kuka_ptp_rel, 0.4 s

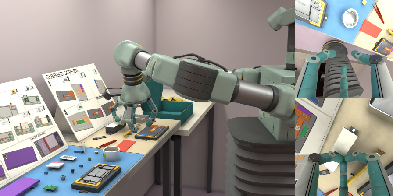R joints 94 39 -91 80 -134 96 28, 657 -291 33, 34 -9 -94, -90 25 -35, 7, tips 0 -11 131, 11 5 132, -10 5 132. L joints 107 26 -93 81 -98 106 -29, 536 86 138, -7 -25 -97, 64 -76 14, 46, tips 0 31 147, 27 -15 147, -27 -15 146. Torso joints 251. Camera 416 1206 458, 8 -98 -20, -100 -8 -1

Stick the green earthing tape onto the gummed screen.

R: PTP_REL {A1 2.74, A2 1.27, A3 -0.84, A4 2.11, A5 3.64, A6 1.77, A7 -9.36}
R: GRIP(3.9)
L: GRIP(45.6)
